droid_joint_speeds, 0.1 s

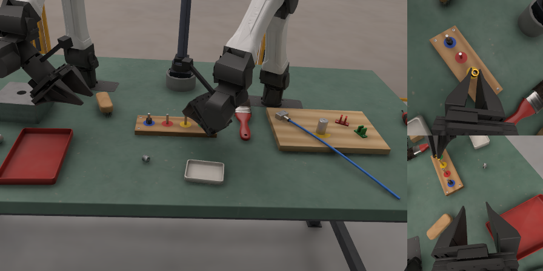R joints -11 1 123 56 45 90, 343 -200 116, 13 69 -71, 98 -18 0, 45. L joints 25 22 109 61 52 72, 267 50 61, -41 -49 -77, -77 63 0, 15. Camera 1151 122 576, -83 -2 -56, -7 99 7

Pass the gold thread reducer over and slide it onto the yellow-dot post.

[0.00, 0.00, 0.00, 0.00, 0.00, 0.00, 0.40, -0.02, 0.03, 0.02, 0.00, -0.07, -0.01, 0.94]
